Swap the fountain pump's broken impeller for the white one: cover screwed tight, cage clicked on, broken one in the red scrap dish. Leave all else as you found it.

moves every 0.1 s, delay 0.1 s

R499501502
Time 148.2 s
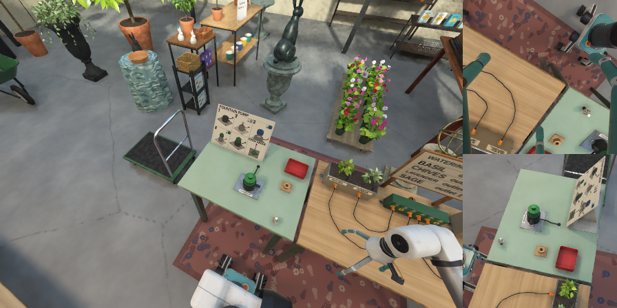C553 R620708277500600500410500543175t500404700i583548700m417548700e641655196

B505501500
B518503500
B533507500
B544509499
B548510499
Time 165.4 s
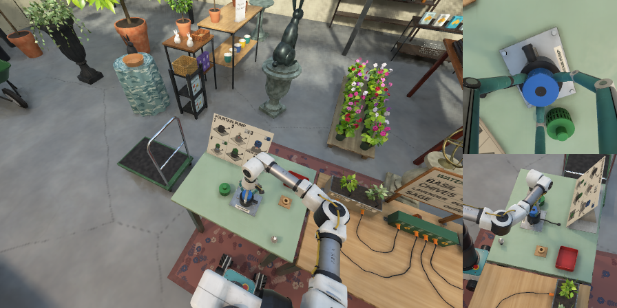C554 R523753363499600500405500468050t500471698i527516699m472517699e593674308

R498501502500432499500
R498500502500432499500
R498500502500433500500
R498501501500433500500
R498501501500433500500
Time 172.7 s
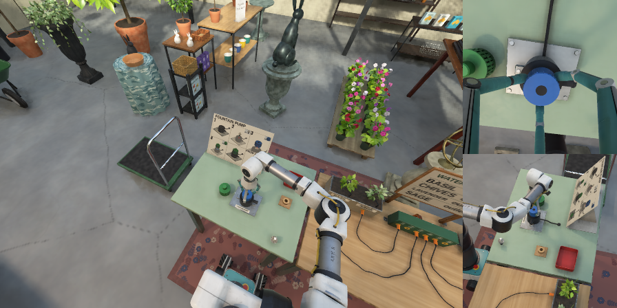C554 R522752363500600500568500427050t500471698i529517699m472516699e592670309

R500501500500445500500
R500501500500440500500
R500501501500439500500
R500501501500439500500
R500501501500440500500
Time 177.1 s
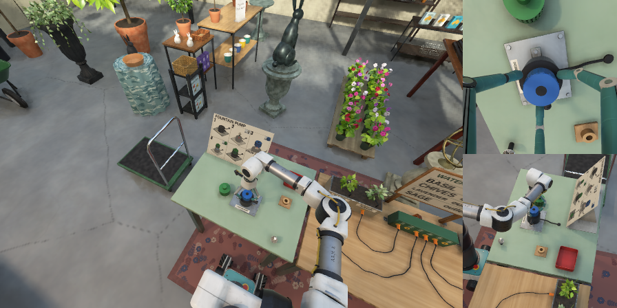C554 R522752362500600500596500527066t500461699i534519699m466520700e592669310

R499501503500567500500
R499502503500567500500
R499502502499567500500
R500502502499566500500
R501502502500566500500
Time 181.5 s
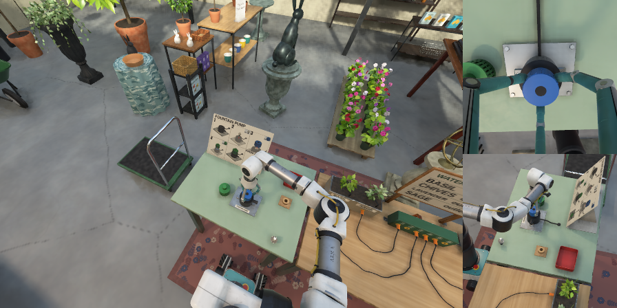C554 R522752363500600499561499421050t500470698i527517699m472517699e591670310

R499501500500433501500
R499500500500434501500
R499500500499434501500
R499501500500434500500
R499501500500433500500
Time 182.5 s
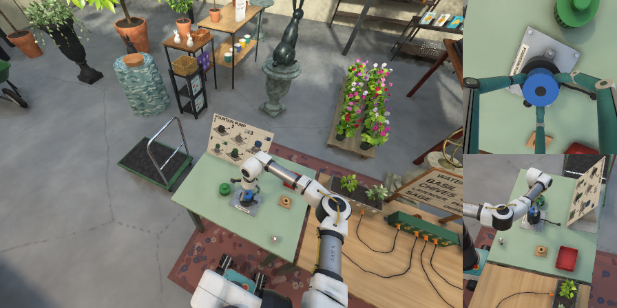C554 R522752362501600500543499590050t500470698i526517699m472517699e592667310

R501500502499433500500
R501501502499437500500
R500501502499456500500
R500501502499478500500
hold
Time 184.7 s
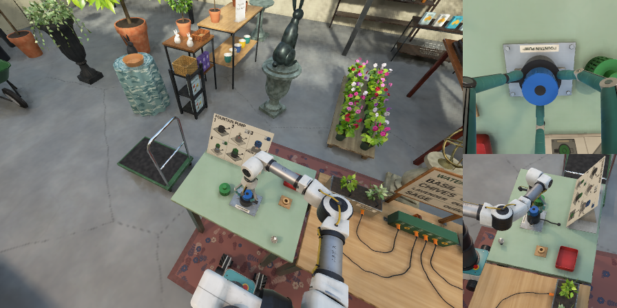C554 R523751362500600500447500585065t500461699i534520699m466520699e593666310

R499502501500534500500
R499502501500553500500
R499502501500562500500
R499502502500565500500
R498502502500566500500
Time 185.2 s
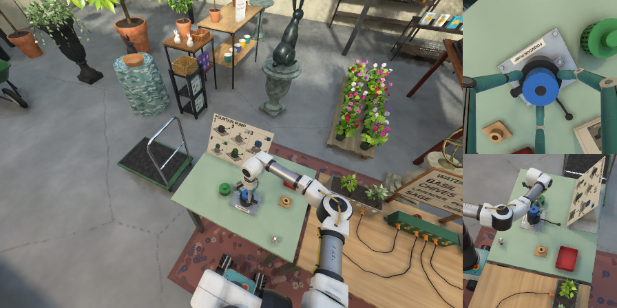C554 R523751362500600500506500600065t500461699i534520699m466520699e592666310

R498502502500566500500
R499501502500566500500
R499501503500565500500
R500501503500565500500
R499502503500565499500
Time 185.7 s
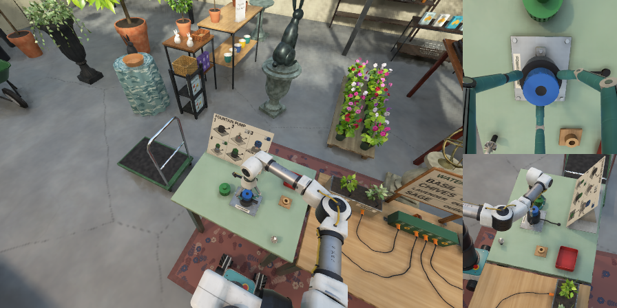C554 R522751363500600500588500548065t500461699i534520699m466520699e592668310

R499502502500566499500
R499502502500566500500
R500502502500566500500
R501502502500566500500
R500502502500566500500
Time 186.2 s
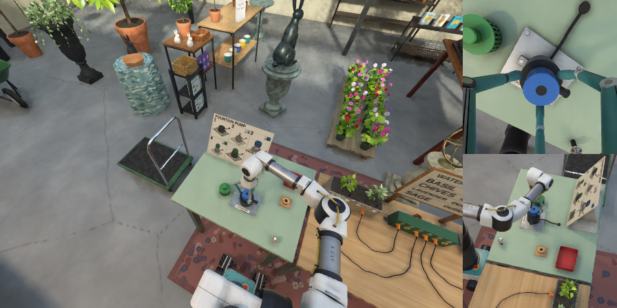C554 R522751363500600499587499451065t500461699i534520699m466520699e592669310

R500502503500566500500
R500501502500565500500
R500501502500565499500
R500501502500565499500
R500502502500566500500
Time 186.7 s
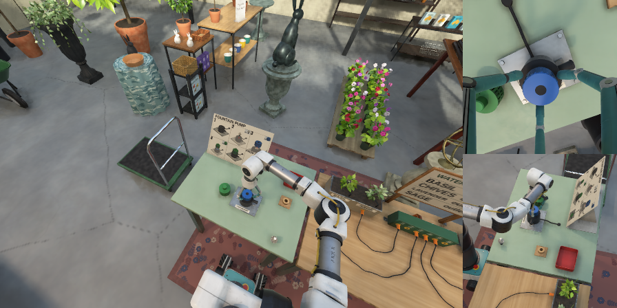C554 R523751363500600500506500400065t500461699i534520699m466520699e592671309

R500502502500566500500
R501502501500566500500
R500502501500566500500
R500502501500566500500
R500502501500565500500
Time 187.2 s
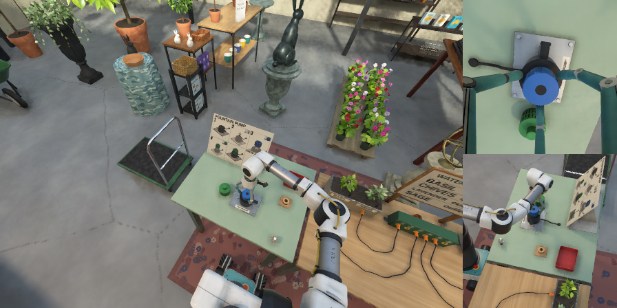C554 R523751363500600500419500442065t500461699i534520699m466520699e593673309

R500501501499553500500
R500501501499532500500e501497500
hold
R499502502
hold
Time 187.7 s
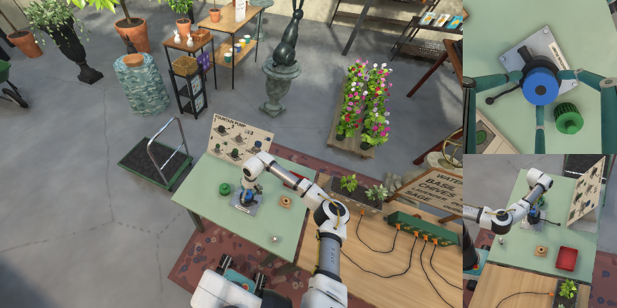C554 R523751363500600500400500496065t500461699i534520699m466520699e593674309

R499502502500500500500
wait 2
Rt500504500i496498500m504497500
hold
Rt500505500i496498500
Rt500504500i496498500m504498500
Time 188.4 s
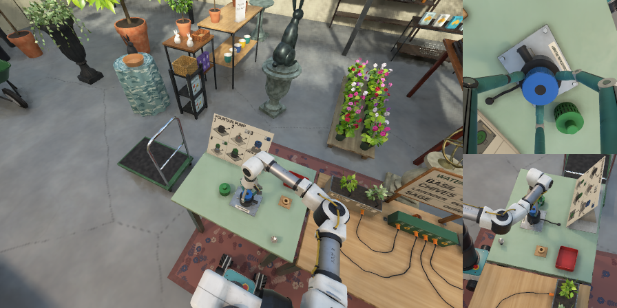C554 R523752363500600500400500496058t500465699i531518699m469517699e593674309

Rt500504500i496498500m504498500
Rt500499500i501500500m500500501
Rt500516496i480488494m520489494
Rt500533489i460476484m541477483
Rt500545482i445468472m555468471
Rt500543483m554469472
R499501501500488500500t500542484
R498501502500467500500
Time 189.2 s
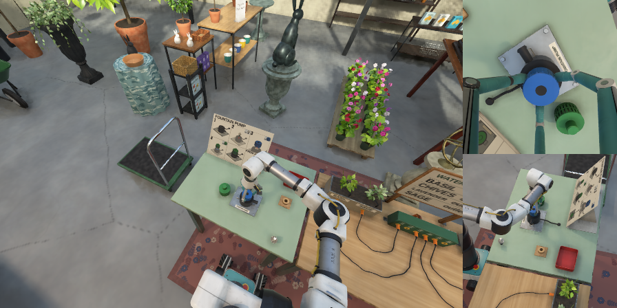C554 R523752363500600500400500496050t500470698i528517699m472516699e593674309

R498500502500448499500
R498500502500438499500
R498500502500436499500
R498500502500435500500
R498500502500435500500
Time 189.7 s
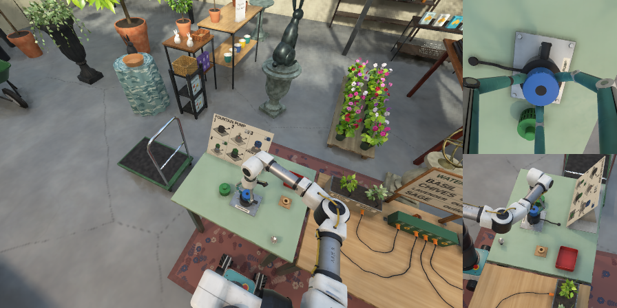C554 R523752363500600500434500425050t500470698i528517699m472516699e592672309

R498500502500435500500
R498500501500435500500
R498500501500435500500t500541485m555470472
R498500501500435500500
R498500501500435500500
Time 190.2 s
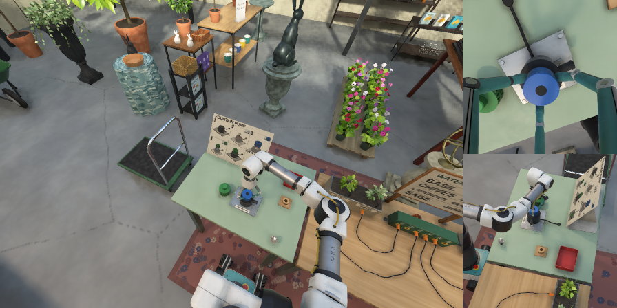C554 R522752363500600499527499404050t500471698i528517699m473516699e592670309

R499499501501435500500
R499499501500435500500
R499499501500435500500
R499499501500436500500
R500499501500436501500i445469472
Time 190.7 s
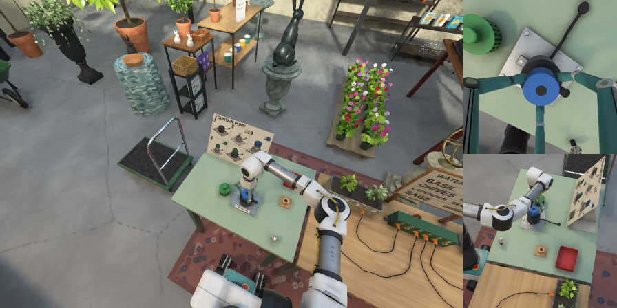C554 R522751362501600500595499470050t500471698i528517699m472516699e591668310

R500499501500435501500
R500499501500435500500
R500499501500435500500
R500499501500435500500
R500499501499435500500
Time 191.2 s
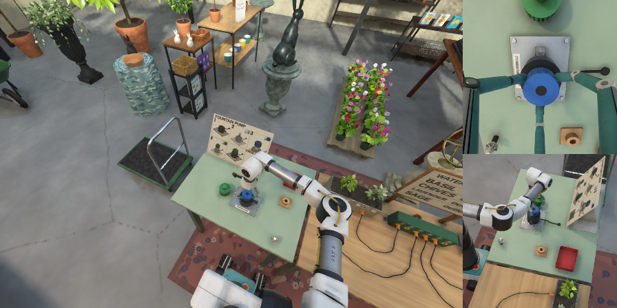C554 R522751362501600501578499563050t500471698i527517699m472516699e592667310

R500499501499435500500
R500499502499435500500t500540485m556471472
R500498502499435500500
R500498502500435500500
R499498502500447500500
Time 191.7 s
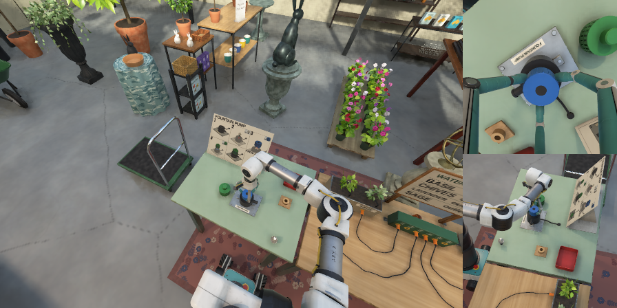C554 R523751362500600500490500599050t500471698i528517699m472516699e592666310

R499499502499468500500
hold
R500503502499497500500
hold
R500502501
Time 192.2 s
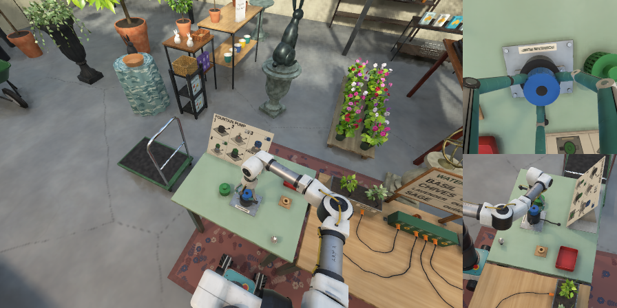C554 R523750362500600500453500588050t500471697i528517699m473517699e593665310

R500498501
R500492501
R501481502t500539486i444470472
R504471502
R516470503500503500500
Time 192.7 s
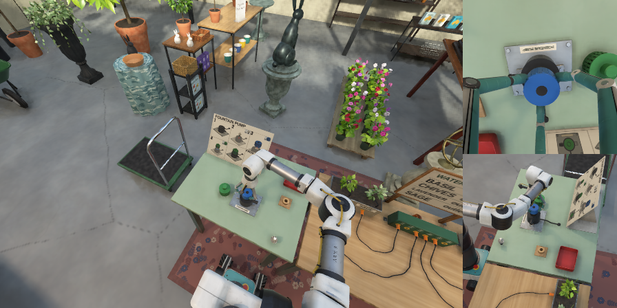C554 R523746362500600500453500588050t500471697i528517699m473517699e593664310

R533481504500507500500
R549493505500511500500
R557501506499513500500
R558504506499514500500
R558508506499515500500
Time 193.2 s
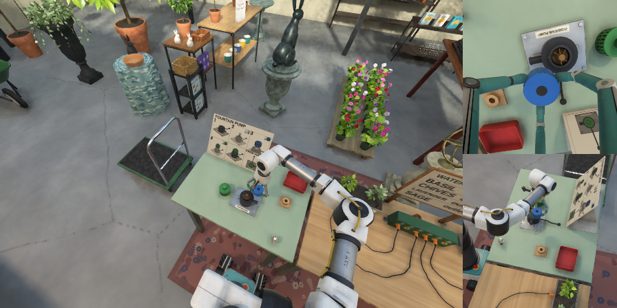C554 R541739364500600501465499594050t500471697i528517699m473517699e603659304

R550518505500512500500
R538533505500508499500
R522547504
R510554503i444470471m556470471
R502555502
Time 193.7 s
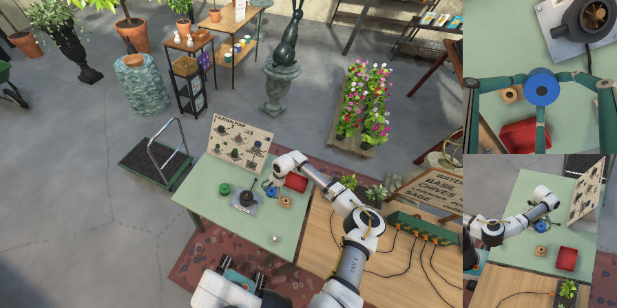C554 R558751365500600500479500598050t500471697i528517699m473517699e612664298

R500552502
R500542502
R500528502
R499515502
hold
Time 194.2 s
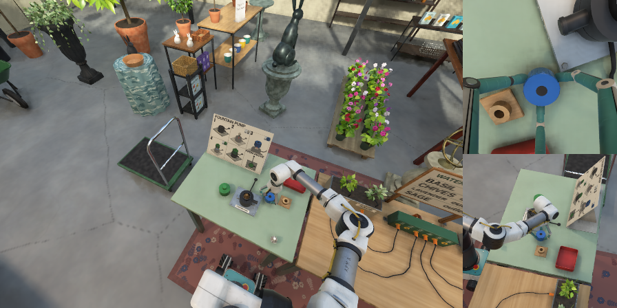C554 R559769365500600500479500598050t500471697i528518699m473517699e609674297

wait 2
R500502501t500529491i456477481m544477481
Rt500510498i484492496m516492496
Rt500499500i500500501m499500500
Rt500499500i501501500m499501500
Rt500498500i501501500m499501500
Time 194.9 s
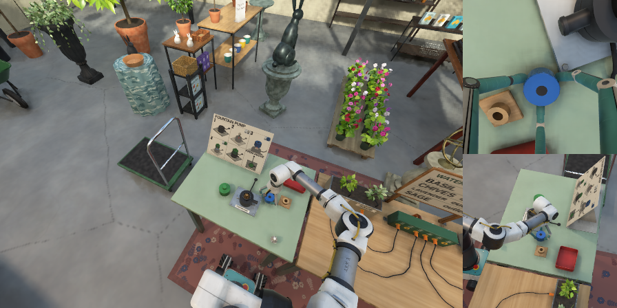C554 R559770365500600500479500598054t500469698i530519699m471518699e609675298

Rt500498500i501501500m499501500
Rt500494500i504502500m495502500
Rt500493501i505502500m495502500
Ri504501500
Rt500497501
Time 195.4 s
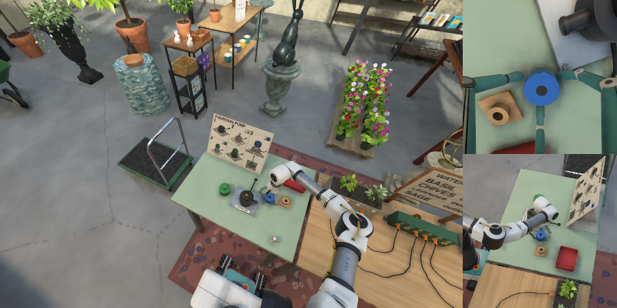C554 R559770365500600500479500598066t500462698i534521699m466520699e609675297

Rt500498501m499500500
R499501502
R499499502
R500492502
R500481502
R500465502
R498452502
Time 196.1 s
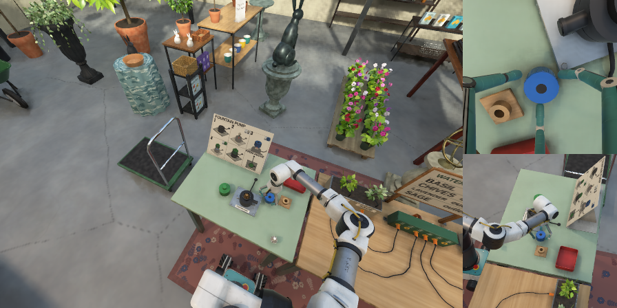C554 R559767365500600500479500598068t500460699i535521699m465521699e610674297

R491445501
R482448500
R465462499
R451479498
R441493497
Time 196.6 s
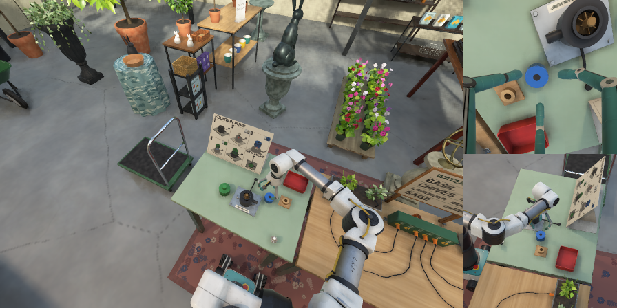C554 R551744365500600501479499598068t500460699i535521699m465521699e608662301

R439499497e471495520
R445502497e472496518
R453502498
R465502499
R476502500500500501500
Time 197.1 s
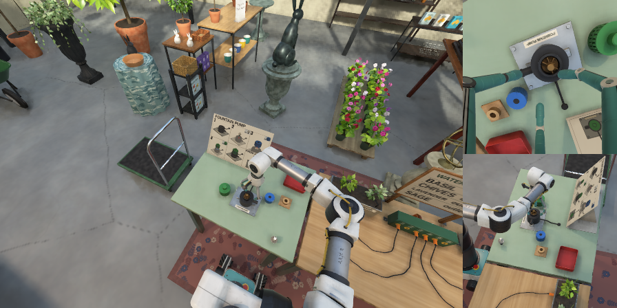C554 R529743363501600500479500598068t500460699i535521699m465521699e597661308

R487502501
R495502501
hold
hold
R500504502t500505500i496497500m504497500
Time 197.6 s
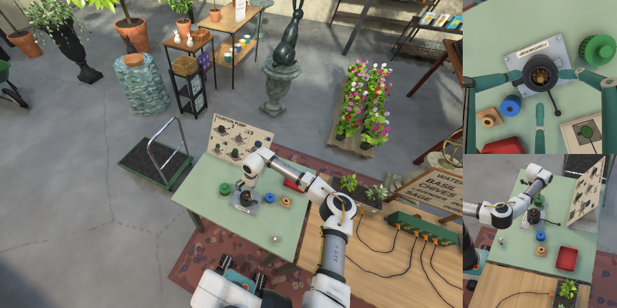C554 R523743362500600500479500598068t500460699i535521699m465521699e594662310

R500507502t500511500i491494500m509494500
R500511502t500512500i490494500m510494500
R499514502t500512500i490494500m510494500
R499517502499500500500t500511500i490494500m510495500
R499517502t500505499i494497499m506497499
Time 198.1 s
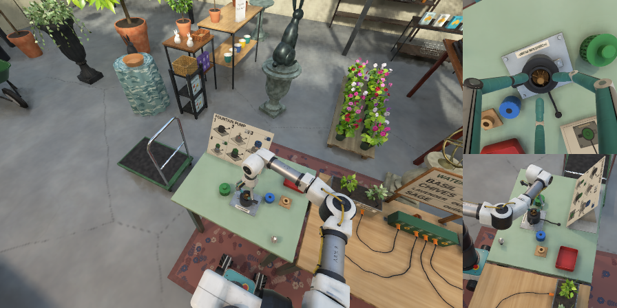C554 R523746362500600500479500598040t500475699i524513699m476513699e593664310

R499516502t500518494i477487492m523487492
R499513502t500502500i498499500m502499500
R499512502t500508499i491495498m509495498
R500510502t500492504i510506505m490506505
Rm491505505
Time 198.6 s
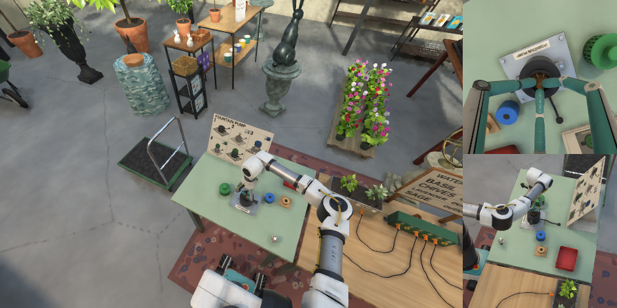C554 R523751362500600500479500598013t500485698i511507697m490506696e592666310

Rm491505504
R499502501m498501501
Rm501499499
hold
hold
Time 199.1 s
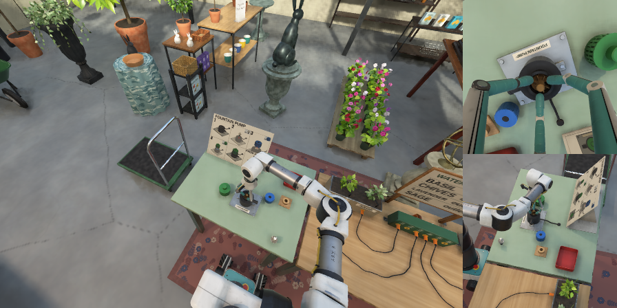C554 R523753362500600500479500598027t500481700i517510700m482510700e592667310

hold
R499501502
hold
R499501502
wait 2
Rt500506500i495497500m504498500
hold
Rt500506500m504498500
Rt500506500i495497500m504498500
Rt500506500i495497500m504498500
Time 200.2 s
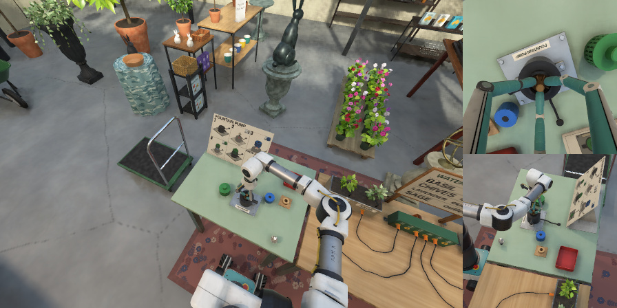C554 R523753362500600500479500598016t500487700i513507700m487508700e592667310

Rt500506500m504497500
Rt500503499i497498499m503498499
Rt500507497i492495496m508495496
Rt500511495i486492494m514492494
Rt500512495i486491494m515491494
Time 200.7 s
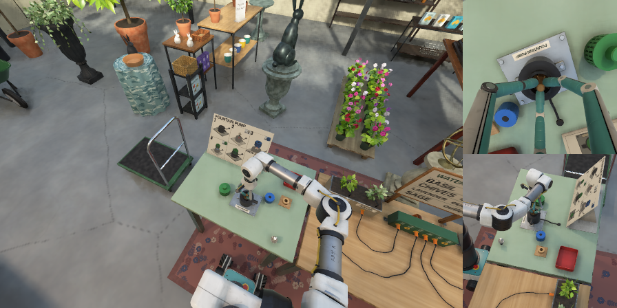C554 R523753362500600500479500598010t500491700i510506700m489507699e592667310

R499499502
R499495502t500510496i486491494
R499487502
R500480501
R502470502
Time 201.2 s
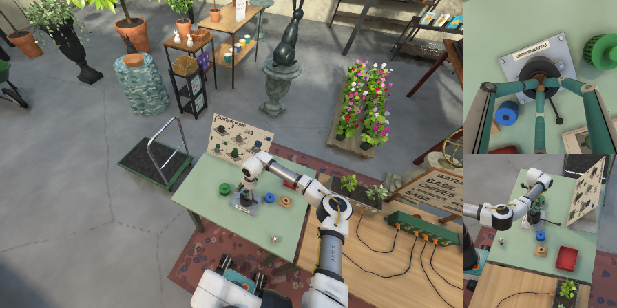C554 R522751362500600500479500598009t500491699i509506700m489507699e592666310

R506461504
R515463508500503500500
R529476513500508500500
R542491517499513500500
R552499521499515500500
